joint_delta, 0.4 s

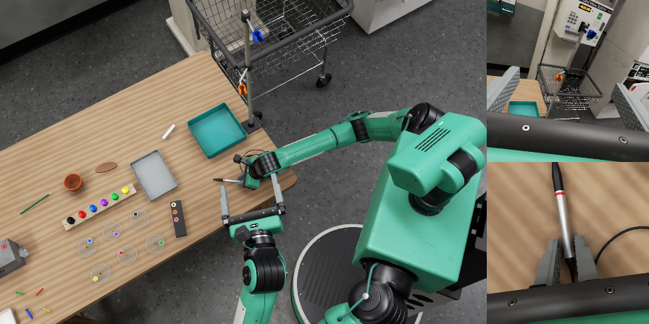R joints 22 23 -49 96 -164 68 33, 588 -105 16, 48 13 -87, 28 -96 1, 17. L joints 55 50 -14 141 -99 56 34, 439 128 655, 52 -85 -7, -83 -52 19, 110. Torso joints 694. Camera 268 471 1628, 19 -37 -91, -92 -38 -4

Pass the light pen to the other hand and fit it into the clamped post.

R504502502514505515500483 L505494489496500504494487
